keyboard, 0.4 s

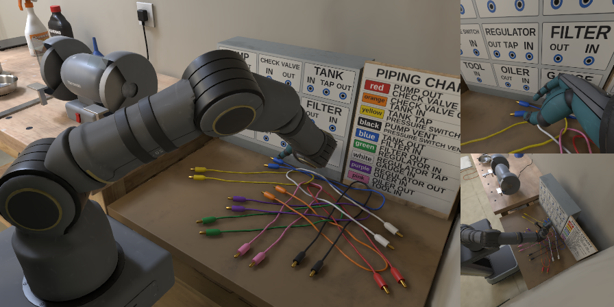R 136 471 797, -50 70 52, 67 -7 74, 16, tips 13 19 104, 13 59 105, 5 37 62. Base. Camera 550, 0 51 86, 100 1 0

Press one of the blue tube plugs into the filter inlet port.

> d11 f10 w5 q4 l1
